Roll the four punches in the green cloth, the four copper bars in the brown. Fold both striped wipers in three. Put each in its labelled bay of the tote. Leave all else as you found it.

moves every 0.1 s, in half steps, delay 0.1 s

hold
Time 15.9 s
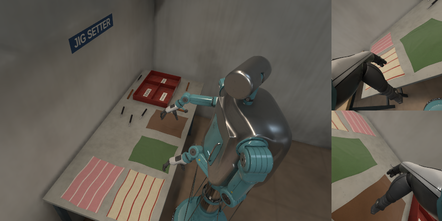C542 R529785549500600500400500501096t515488623i521606624m504606625e620723528 L535784437500600500600500499096t515512623i521394624m504394625e598738374

Le490500494
Le473500485
Le465500480
hold
hold
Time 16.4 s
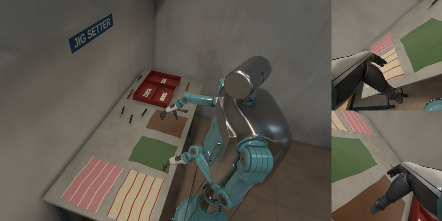C542 R529785549500600500400500501096t515488623i521606624m504606625e620723528 L535784437500600500600500499096t515512623i521394624m504394625e594738371

hold
B500499501
B498494507
B494485517
B491474529
B488464540
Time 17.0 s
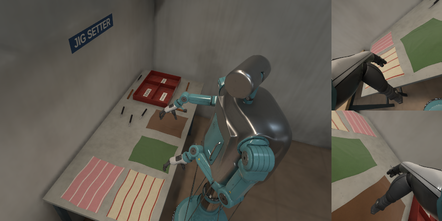C542 R527785550500600500400500498096t515488623i521606624m504606625e619723531 L536784438500600500600500502096t515512623i521394624m504394625e596738373

B486456550
B484449558
B483444564
B482440568
B481437571
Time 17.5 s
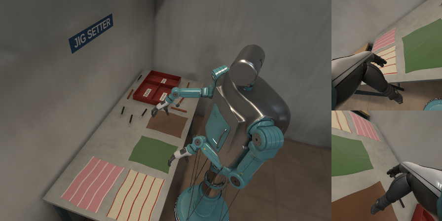C542 R510785558500600500403500477096t515488623i521606624m504606625e605723557 L543784451500600500597500523096t515512623i521394624m504394625e613738397

B481436572
B482438570
B482442566
B483447561
B485452555
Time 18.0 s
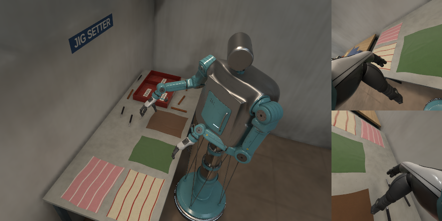C542 R487785563500600500412500452096t515488623i521606624m504606625e579723587 L547784468500600500588500548096t515512623i521394624m504394625e629738435

B488460546
B490469536
B493479524
B496489513
hold
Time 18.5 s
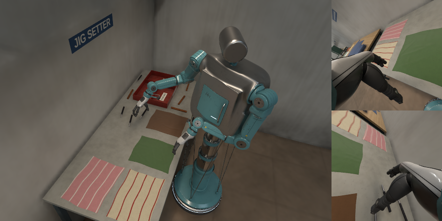C542 R475785563500600500420500440096t515488623i521606624m504606625e560723601 L547784478500600500580500560096t515512623i521394624m504394625e634738459

hold
hold
hold
hold
hold
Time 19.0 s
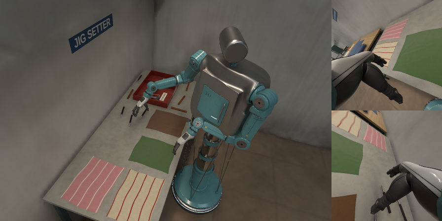C542 R475785562500600500420500440096t515488623i521606624m504606625e559723601 L547784477500600500580500560096t515512623i521394624m504394625e634738460

hold
R499502504500504500500t500501500 L502500489
R501504511500508500500t500502501i500498501m500497500 L504500477
R502508523500516500500t500506501i500495501m500496500 L510498455
R502512531500522500500t500514504i500490503m500493501 L513498437
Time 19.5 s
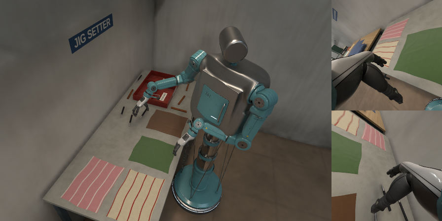C542 R475786564500600500418500443096t515490623i521604625m504605625e560724601 L548784474500600500580500560096t515512623i521394624m504394625e635738459

R501514535500524500500t500504501i500496500m500496500 L515498425
R501514535500524500500t500506501i500496501m500499500 L515500425
R501512535500526500500t500515501i500490501m500496500 L516500427
R501514535502526501500t500500499i500504498m500496500 L513498427e522490447
R501514535502526501500t500497498i500502497 L515498425e520488446
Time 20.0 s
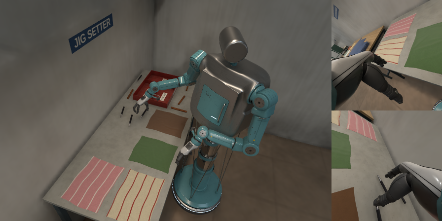C542 R475789573500600500407500463073t515506626i521589628m504598626e565726599 L552784455500600500580500560096t515512623i521394624m504394625e641737448

R501514535500526500500t500495498i500503497m500496500 L515498425e522486450
R501512535500526500500t500501500i500498498m500496500 L516498427e524484454
R501512535500526500500t500505500i500495499m500495500 L516498427e521482455
R501514535500526500500i500497500m500496500 L515500425
R503514537500524500500i500496500m500495500 L515498425
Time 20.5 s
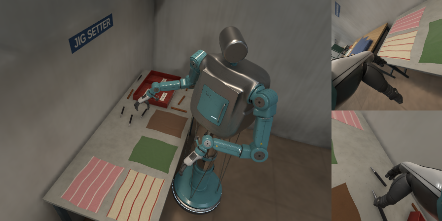C542 R475793582500600499401500485072t515504625i521589626m504592626e569728594 L556783436500600500580500560096t515512623i521394624m504394625e647733435

R501514535502524501500t500504500i500496500m500495500 L515498425
R501514535502526501500t500504500m500495500 L516498427
R501514535501526498500t500504500i500496500m500495500 L516500427
R501514535501526498500t500506500i500496500m500495500 L515498425
R500514537500526500500t500504500i500496500m500495500 L515498425
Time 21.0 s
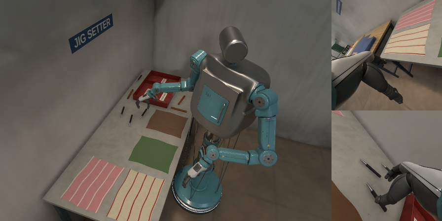C542 R476796592500600500400500508060t515509625i521583626m504584626e570731589 L560783417500600500580500560096t515512623i521394624m504394625e652727425

R501514535500526500500t500506500i500495500m500495500 L515498425
R501512535502524501500t500504500i500495500m500495500 L515498425500498500500e510472464
R501512533502524501500t500504500i500495500m500494500 L514498430e509472465
R502510525500518500500t500504500i500495500m500494500 L512500447
R500506516500512500500t500504500 L508500467
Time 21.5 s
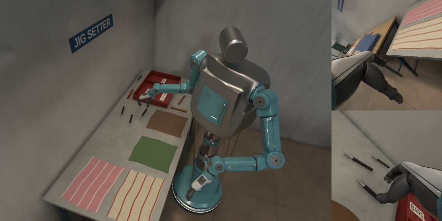C542 R476800601500600499405500530045t515516625i521576626m504576626e569733584 L564783398500600500580500561096t515512623i521394624m504394625e655721415

R501504511t500502500 L503500484
R500502503t500510499i500492499m500496499
Rt500502500i500499500m500500499
Rm500501500
hold
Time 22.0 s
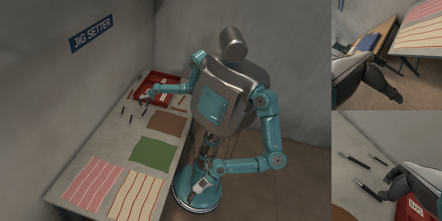C542 R476800603500600500406500533032t515523624i521569625m504571625e568734583 L564783395500600500580500561096t515512623i521394624m504394625e655719414

hold
hold
R500498500e501508498 Le503504497
Re504512498 L500498500
Re504516501 Le504510493
Re505518504 Le504512493
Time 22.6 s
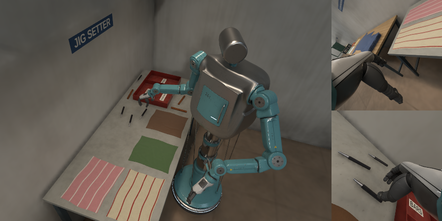C542 R476800602500600500406500533037t515521625i521572626m504573625e568735582 L564783395500600500580500561096t515512623i521394624m504394625e656720413

Re505520504 Le504516493
Re505524504 Le505518491
Re506526505 Le504520490
Re506530505 Le505522488
Re505530507 Le503522487
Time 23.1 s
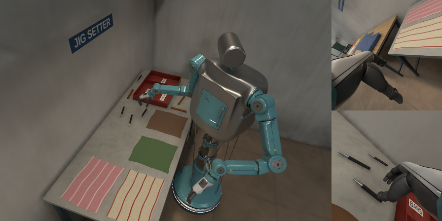C542 R476800602500600500406500533037t515521625i521572626m504573625e570741583 L564783395500600500579500561096t515512623i521394624m504394625e657724411

Re505534507 Le503524487
Re503536508 Le503526487
Re503538508 L500498500e502528486
Re502538510 Le502528486
R500498500e499538510 Le500528484
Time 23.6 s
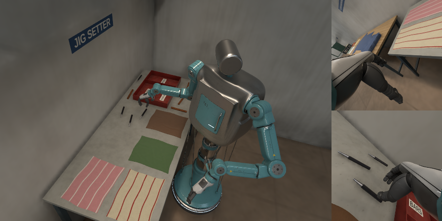C542 R476800602500600500406500533037t515521625i521572626m504573625e571750585 L564782395500600500579500561096t515512623i521394624m504394625e657731408

Re499538510 Le500530484
Re498538511 Le499530486
Re496536510 Le498530485
Re496536510 Le498528485
Re494536510 Le498528485
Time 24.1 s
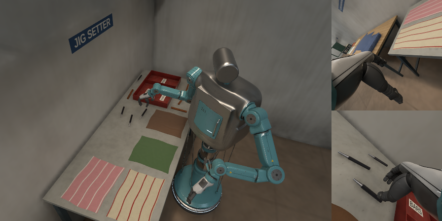C542 R476800602500600500406500533037t515521625i521572626m504573625e571759587 L564782395500600500579500561096t515512623i521394624m504394625e657738404

Re494536510 Le495530485
Re492536512 Le495530485
Re492534512 Le493530483
Re491534513 Le493530483
Re490534512 Le492530485
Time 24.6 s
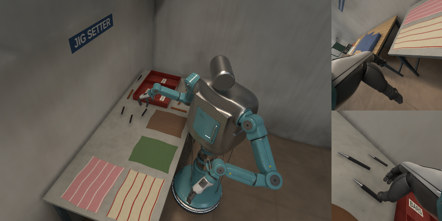C542 R476800602500600500406500533037t515521625i521572626m504573625e570769590 L564782395500600500579500561096t515512623i521394624m504394625e656746400

Re488534511 L500502500e492530485
Re488532511 Le490528484
R500502500e488532511 Le490528484
Re487530512 Le488530484
Re487530512 Le488530484
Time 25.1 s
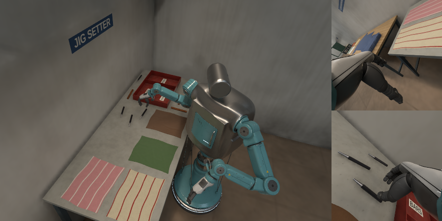C542 R476800602500600500406500533037t515521625i521572626m504573625e567777593 L564783395500600500580500561096t515512623i521394624m504394625e653754396

Re488526511 Le488526487
Re488522508 Le489522488
Re489518506 Le492518491
R500502500e492514506 L500502500e494514492
Re493510505 Le494512495
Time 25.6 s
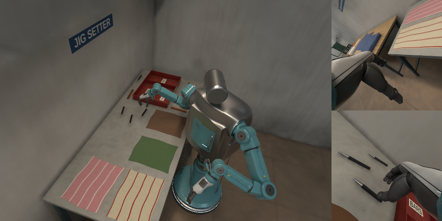C542 R476800602500600500406500533037t515521625i521572626m504573625e564784595 L564782395500600500580500561096t515512623i521394624m504394625e650760392

R500502500 L500502500
Re496506502 Le497506497
L500502500
hold
hold
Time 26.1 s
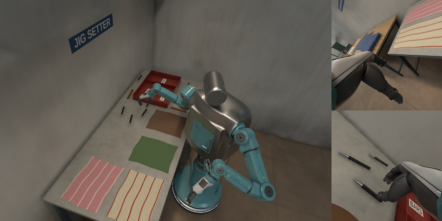C542 R476800602500600500406500533037t515521625i521572626m504573625e563786596 L564783395500600500579500561096t515512623i521394624m504394625e649762391

hold
hold
R500508500
R500516500m500499500
R500528500
R500538500501502498500t500501500
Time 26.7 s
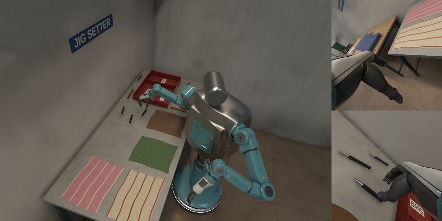C542 R476802602500600500406500533037t515521625i521572626m504573625e564786596 L564783395500600500579500561096t515512623i521394624m504394625e649762391

R502544501
R502546501i500499500
R500546500
R501544498
R501532498
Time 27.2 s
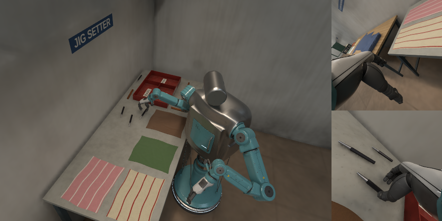C542 R476814603500600500406500534035t515522625i521572626m504572625e567788592 L564783395500600500579500561096t515512623i521394624m504394625e649762391

R502520501
hold
R500504500
hold
hold
hold
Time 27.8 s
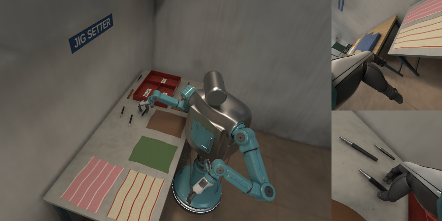C542 R476817603500600500406500534035t515522625i521571626m504572625e569789590 L564783395500600500579500561096t515512623i521394624m504394625e649762391

hold
R500502500
R500504500
R500506500
R500506500
R500506500
R500504500
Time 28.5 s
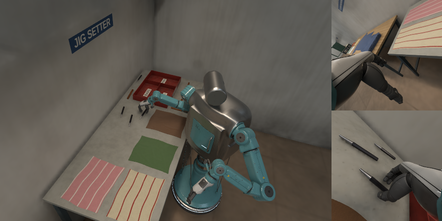C542 R476819603500600500406500534035t515522625i521571626m504572625e569789590 L564783395500600500579500561096t515512623i521394624m504394625e649762391

R500504500
R500504500
R500506500
R500506500
R500506500
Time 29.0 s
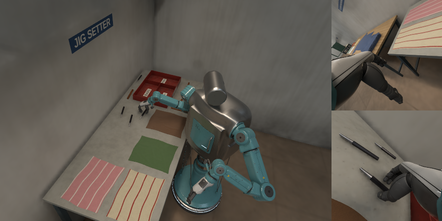C542 R476820603500600500406500534035t515522625i521571625m504572625e569789589 L564783395500600500579500561096t515512623i521394624m504394625e649762391

hold
R500500500
hold
Ri501501500
Ri501501500
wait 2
Rt500505500i500495500m500495500
hold
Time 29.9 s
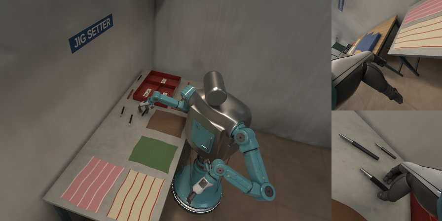C542 R476820603500600500406500534035t515522625i522572625m504572625e569790589 L564783395500600500579500561096t515512623i521394624m504394625e649762391

Rt500505500i499494500m500495500
Rt500505500i499494500m500495500
Rt500505500i500494500m500495500
Rt500505500i500494500m500495500
Rt500505500i500494500m500495500
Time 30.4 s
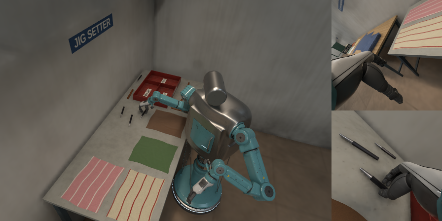C542 R476820603500600500406500534018t515530625i521562626m504563625e569790589 L564783395500600500579500561096t515512623i521394624m504394625e649762391

Rt500505500i500494500m500495500
Rt500500499i500494500m500495500
Ri500499500m500494500
Rt500506498i500496498m500499499
Rt501515496i499492496m500499498
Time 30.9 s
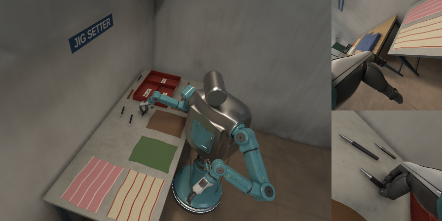C542 R476820603500600500406500534012t515530624i521557626m504557626e569789589 L564783395500600500579500561096t515512623i521394624m504394625e649762391

Rt502522493i499488495m500497497
Rt502522493i499487495m500494497
Ri499486495
hold
hold
R500490497
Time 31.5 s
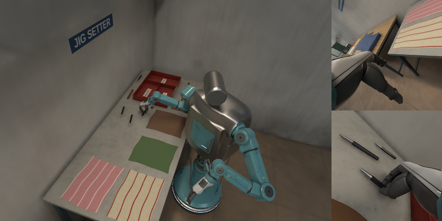C542 R476820602500600500406500534009t515534624i520557626m504558625e569790589 L564783395500600500579500561096t515512623i521394624m504394625e649762391

R499478492
R496456480
R493440468
R492446451
R493466435500498500500
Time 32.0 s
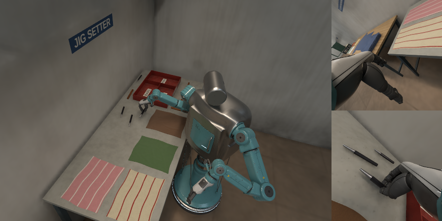C542 R475810598500600500406500534009t515534624i520557626m504558625e566789590 L564783395500600500579500561096t515512623i521394624m504394625e649762391

R492484427
R492492421
R494496421498498499500
R496498419
R499498419500498500500
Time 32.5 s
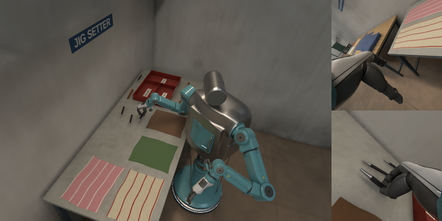C542 R474807578500600500406500533009t515534624i520557626m504558625e560792586 L564783395500600500579500561096t515512623i521394624m504394625e649762391

R499498419499498502500
R500498421
R500498421498498499500
R503498420498496499500
R506498420
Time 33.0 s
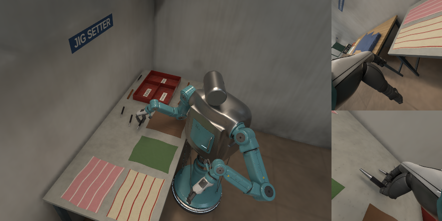C542 R474807557500600500405500532009t515534624i520557626m504558625e554796578 L564783395500600500579500561096t515512623i521394624m504394625e649762391

R510500421
R513498421
R516500421
R522500423
R526500424e494506461
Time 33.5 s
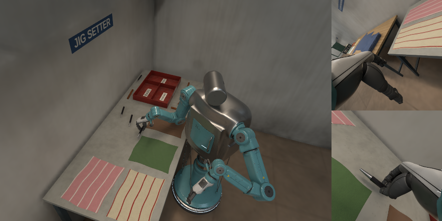C542 R477807537500600500405500531009t515534624i520557626m504558625e549799566 L564783395500600500579500561096t515512623i521394624m504394625e649762391

R529500427e496506462
R533502428
R538502429
R539502431
R542504433
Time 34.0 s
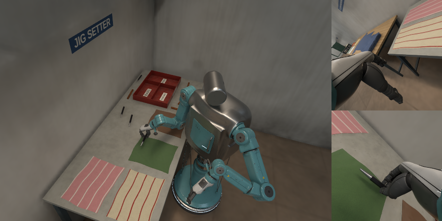C542 R484807519500600500405500531009t515534624i520557626m504558625e549800555 L564783395500600500579500561096t515512623i521394624m504394625e649762391

R548504436
R551504438
R556504445e524500473
R562506450e526498480
R565512459e535500488
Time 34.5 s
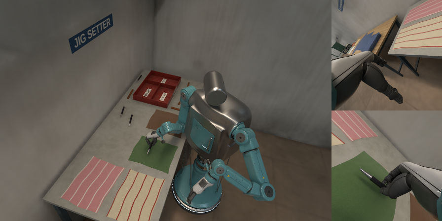C542 R499808502500600500405500531009t515534624i520557626m504558625e555801546 L564783395500600500579500561096t515512623i521394624m504394625e649762391

R567520466e541500493
R567528471501502498500e534500506
R562534477e526498512
R546530484500502500500e517500514
R528520490e511500509
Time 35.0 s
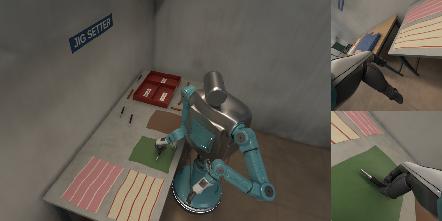C542 R515815494500600500405500532009t515534624i520557626m504558625e564800545 L564783395500600500579500561096t515512623i521394624m504394625e649762391

R512510495e505500504
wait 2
R500498500
hold
R500500500
R500502500t502519494i500485494
